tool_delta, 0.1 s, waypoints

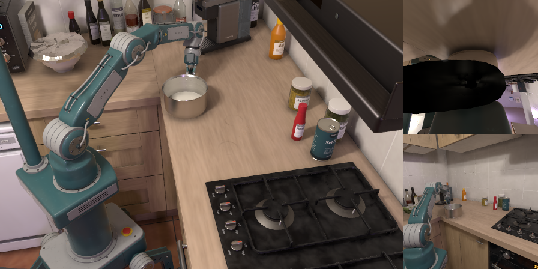R -48 852 1361, -8 86 -51, 99 0 -15, 4. Camera 1823, 0 65 76, 100 0 0

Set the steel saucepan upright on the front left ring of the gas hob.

R474501476500497500496
